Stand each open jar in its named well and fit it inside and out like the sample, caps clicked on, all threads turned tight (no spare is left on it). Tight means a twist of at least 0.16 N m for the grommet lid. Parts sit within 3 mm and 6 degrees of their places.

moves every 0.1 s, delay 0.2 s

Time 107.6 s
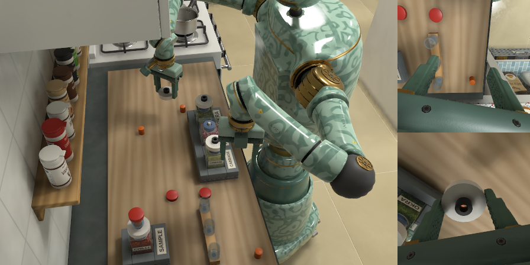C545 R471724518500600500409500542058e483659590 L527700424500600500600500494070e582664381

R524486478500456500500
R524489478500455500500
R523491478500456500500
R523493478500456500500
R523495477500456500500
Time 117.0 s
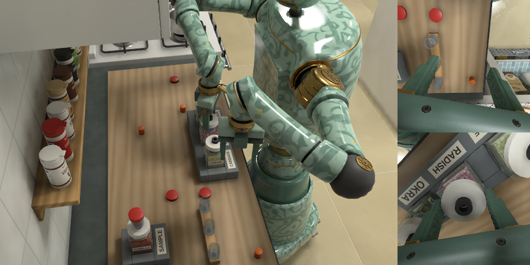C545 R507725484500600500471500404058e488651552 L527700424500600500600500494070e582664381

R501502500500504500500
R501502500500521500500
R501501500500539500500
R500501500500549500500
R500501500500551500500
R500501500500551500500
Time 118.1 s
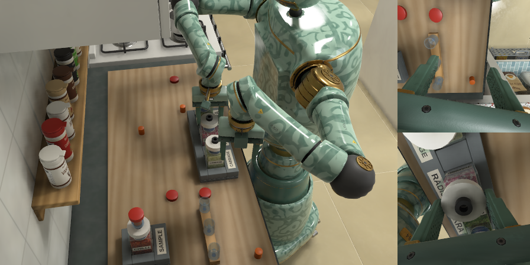C545 R508725484500600500400500503058e487656553 L527700424500600500600500494070e582664381

R500501500499551500500
R500501500499551500500
R500501499499552500500
R499501499499551499500
R499501499499550499500
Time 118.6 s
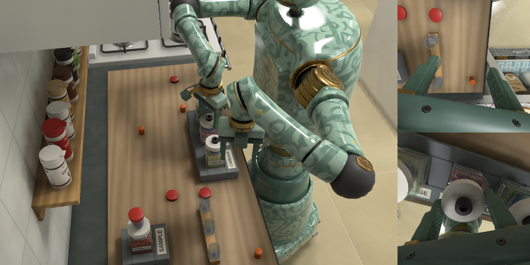C545 R508725484500600500443499582058e486660553 L527700424500600500600500494070e582664381

R499501500499551500500
R499501500499551500500
R499501500499551500500
R499501500499551500500
R499501500499550500500
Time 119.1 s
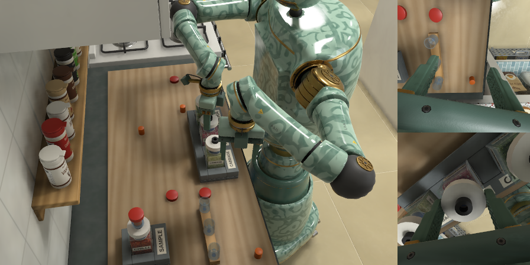C545 R508726484500600501532499595058e485665553 L527700424500600500600500494070e582664381

R499501500499542500500
R499501500499533501500
R499501500499528501500
R499501500499526501500
R499501500499517501500
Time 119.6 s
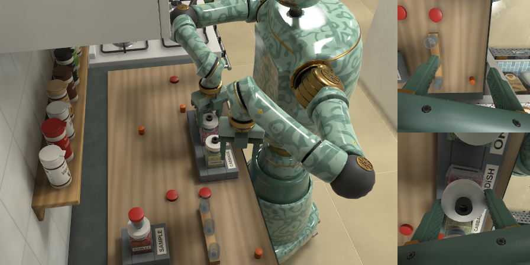C545 R508726484500600501588499548058e485671553 L527700424500600500600500494070e582664381

hold
hold
R499501500500502501512 L500500500500500500482
hold
hold
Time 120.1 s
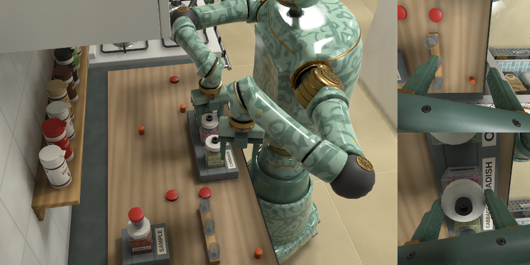C545 R508726484501600500595499530058e485673553 L527700424500600500600500494070e582664381

hold
R500497500 L500500499
R500483500 L496508489499496500500
R499469503500499500500 L492517478499492500500
R495469518500493500500 L489525470500489500500
R489477536500486500500 L488528465500487501500
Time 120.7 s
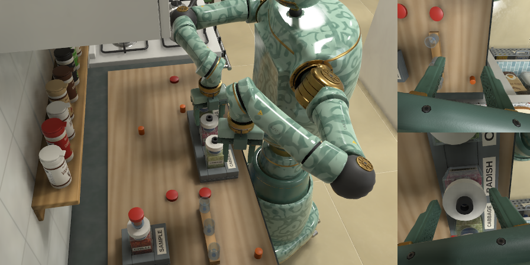C545 R507723484500600500596500529070e485671553 L526701422500600500600500496052e583665381

R486484548500483500500 L487529464500486501500
R486488552500481500500 L486529463500486500500
R487491552501480500500 L486530462499486500500
R488492552501480500500 L486530462499487500500
R490492554501480500500 L486530462499487501500
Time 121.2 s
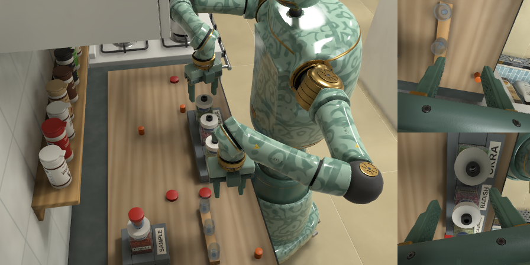C545 R501711502500600499586501551070e482662572 L519716404500600501598499519052e588669381

R492492555501480500500 L487529463499487501500
R493493554501480500500 L489523469499488501500
R494493554501480500500 L492518476499491501500
R496493555501480500500 L495510487500495501500
R498493555501480500500
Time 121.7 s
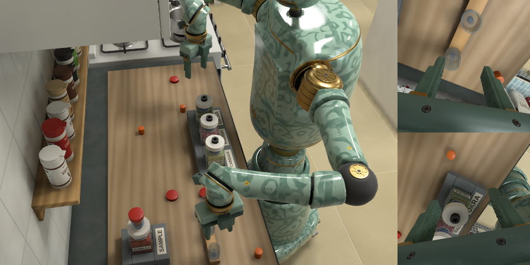C545 R495707530500600499562501578070e486657602 L513731384501600500591499542052e585670381

R500494555502480500500 L500499500
R500494554502480500500
R502494554501480500500
R503494555501481500500
R505494555501481500500
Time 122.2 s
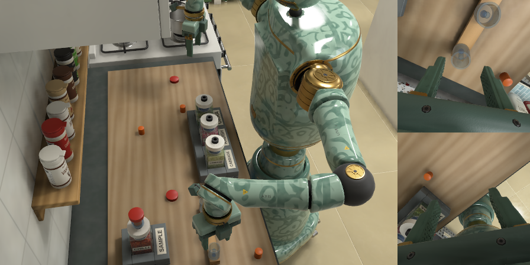C545 R493704556499600500533501594070e503656631 L512734381500600500589500546052e584671381

R506494553501481500500
R506495545501483500500
R505496534501487500500
R503498519501493499500
R501500507
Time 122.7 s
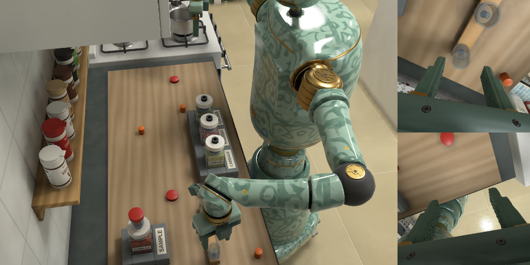C545 R494701584499600499499501600070e528662649 L512734381500600500589500546052e584671381

hold
R500500500501500500500
L500501500
L499507499
L498514498
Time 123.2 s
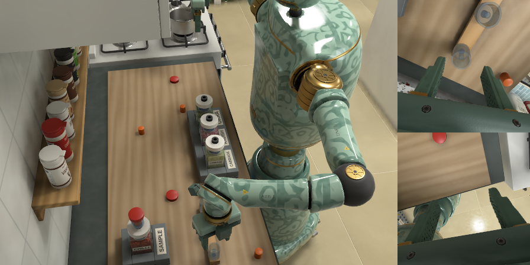C545 R495700591500600500490500599070e532664651 L511734381500600500589500546052e584671381

L498520498
L499523499
L501520500e495500499
L501513500e496498500
L500505500
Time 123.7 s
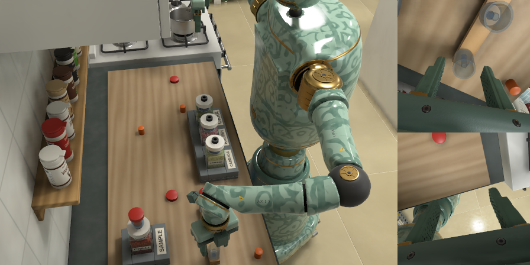C545 R495700591500600500490500599070e532664651 L511742380500600500589500545052e582672381

L501502500
hold
hold
L500499500500500500476
hold
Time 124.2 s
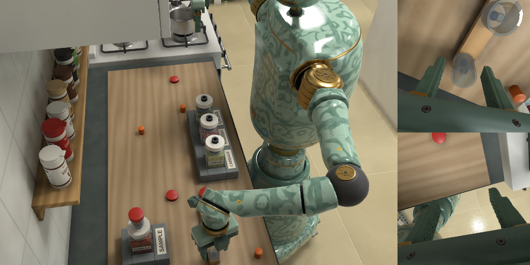C545 R495700591500600500490500599070e532663651 L511746380500600500589500545052e581671381

hold
hold
L500497500
L500483501
L500467503
L501459516
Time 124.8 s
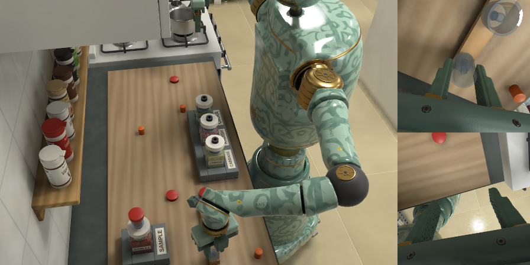C545 R495700591500600500490500599070e532663651 L511745380500600500589500545031e581671381

L502459530
L502464540
L502469546
L502474549500500499500
L502477551
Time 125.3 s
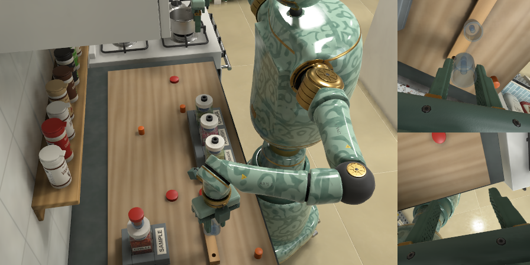C545 R495700591500600500490500599070e532663651 L511726391499600500589501546031e584669381

L502479553
Re500501500 L502481553e475484503
L502482554500500500500
L503483554
L503485555
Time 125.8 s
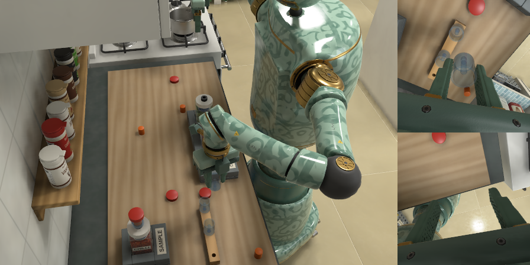C545 R495700591500600500490500599070e531664651 L511714418500600499589500545031e574664382

L503487555
L503489555
L502492554e460475523
L502500544
L502507531
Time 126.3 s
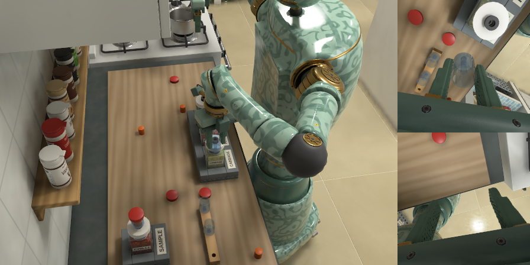C545 R495700591500600500490500599070e531664651 L512706446500600499589501545031e554653388

L502506517
hold
hold
hold
L500505501
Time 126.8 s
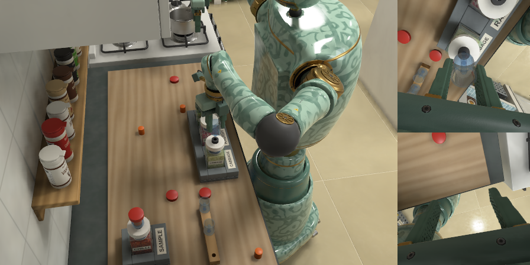C545 R495700591500600500490500599070e531664651 L512708461500600499589500545031e543648395

L499510501
L500513501
L500514500
L500512500
L501508500
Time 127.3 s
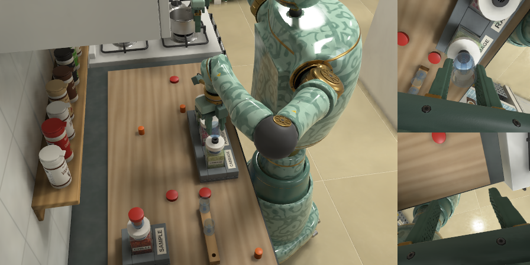C545 R495700591500600500490500599070e531664651 L512711461500600500589500545031e542650395

L501503500
L500501500
hold
hold
L500500500500500500521
hold
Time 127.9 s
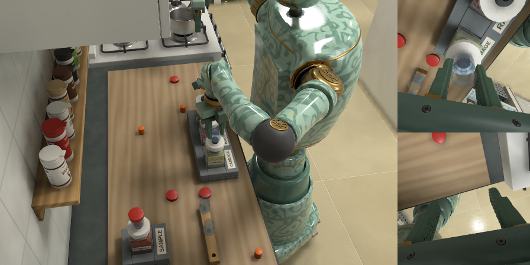C545 R495700591500600500490500599070e531664651 L512715461500600500589500545031e541652395

hold
hold
L501497500
L500485500
L500472498
L498471486
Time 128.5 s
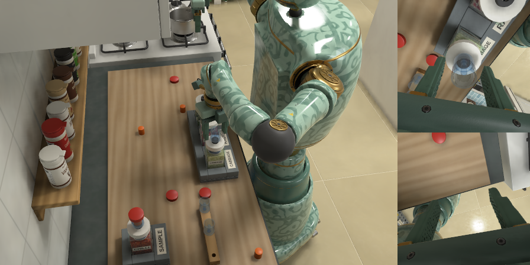C545 R495700591500600500490500599070e531664651 L512715461500600500589500545052e541652395

L495480472
L492497461
L491511455
L492520454
L492524456
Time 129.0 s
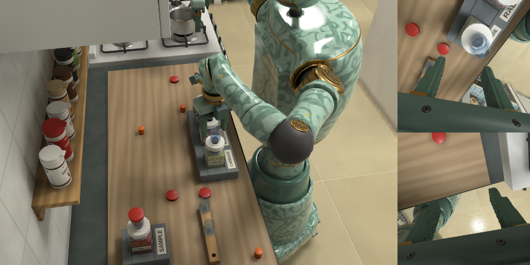C545 R495700591500600500490500599070e531664651 L510705450500600500589500545052e551650390

L492528459
L493531461
L493535464
L494537469
L496535479
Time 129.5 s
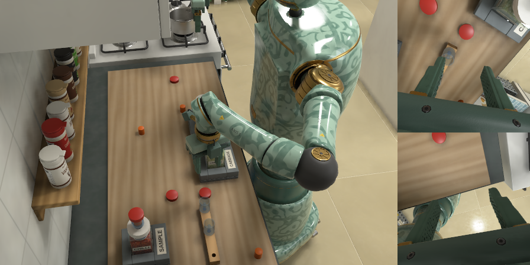C545 R495700591500600500490500599070e531664651 L506718427500600500589500545052e564662383

L498529488
L499517495
hold
hold
hold
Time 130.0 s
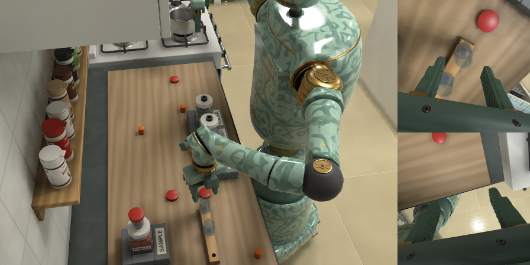C545 R495700591500600500490500599070e531664651 L504734417500600500589500546052e567669382

L501508501
L501516500
L500521500
L500522500
L500519500
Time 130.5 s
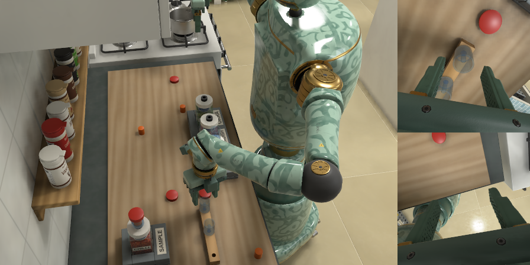C545 R495700591500600500490500599070e531664651 L504737417500600499589500545052e567670382

L501513500
L501506500
hold
L500500500
hold
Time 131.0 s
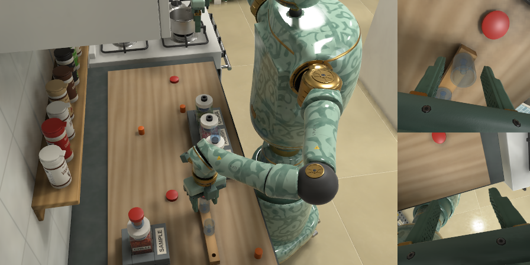C545 R495700591500600500490500599070e531664651 L504746417500600500589500545052e566672383

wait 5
L500500499500500500476
hold
hold
hold
L501491500
L501475501
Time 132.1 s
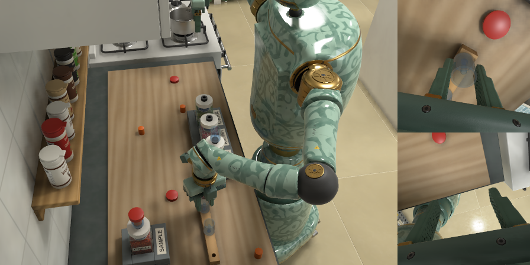C545 R495700591500600500490500599070e531664651 L504746417500600500589500545031e566672383

L500460502501500500500e505486499
L500452505e502484500
L501449509e498483501
L501450515
L501452522
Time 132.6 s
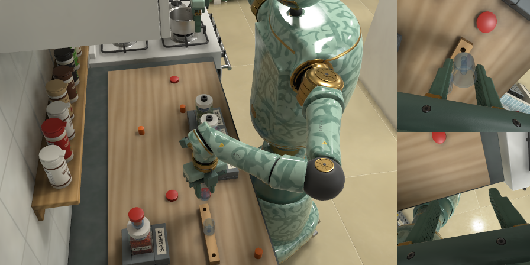C545 R495700591500600500490500599070e531664651 L504728418500600500589500545031e568668382

L502455529
L503461535
L503466541
L503472545
L504478549500500500500
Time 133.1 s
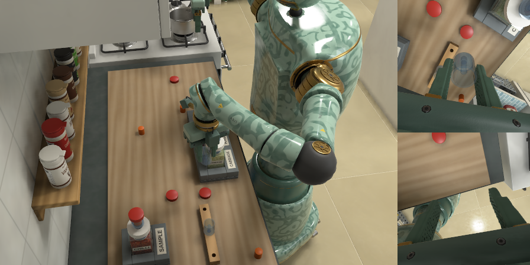C545 R495700591500600500490500599070e531664651 L505705433500600500589500545031e562657385

L504485550
L504490552
L504496553e468476530
L504501553e467480533
L504509552
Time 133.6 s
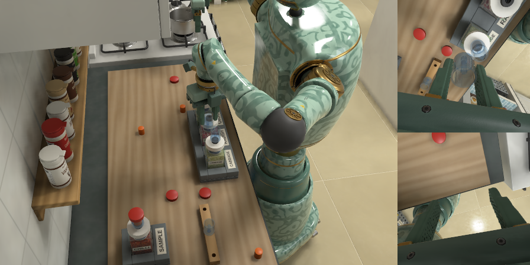C545 R495700591500600500490500599070e531664651 L506696459500600499589500545031e545644395

L504517549
L503524539
L501527525
L501523512
L501512504
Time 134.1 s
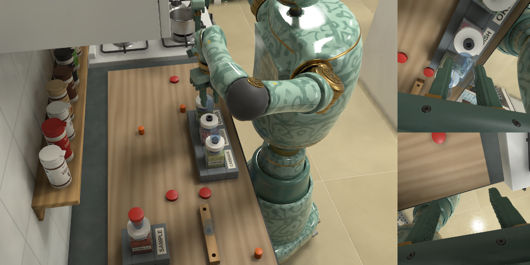C545 R495700591500600500490500599070e531664651 L508703483500600499589500545031e527639413

hold
hold
L500504501
L500510501
L500514500
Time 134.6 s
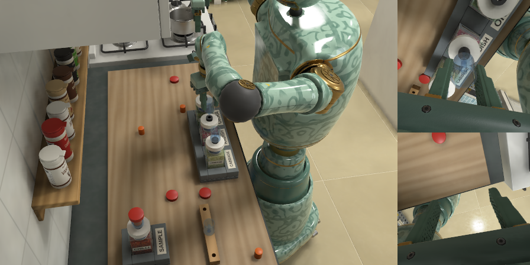C545 R495700591500600500490500599070e531664651 L508708485500600500589500545031e524642415

L501514500
L501512500
L500508500
L500504500
hold
